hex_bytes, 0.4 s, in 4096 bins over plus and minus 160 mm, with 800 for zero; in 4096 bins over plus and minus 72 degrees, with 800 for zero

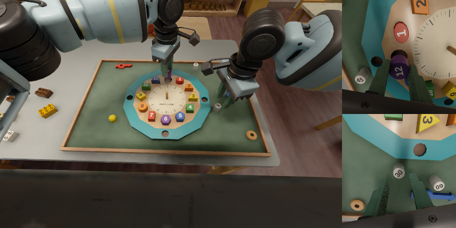R 170 349 255, 0 100 0, -25 0 97, 35. L -14 349 391, -1 100 -1, -44 -1 -90, 30. Base. Head 1 60. Camera 422, 0 87 50, 100 0 0

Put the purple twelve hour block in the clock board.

83A80A8617F77FA792AE88157F585B7FA802812C7F800800800800800
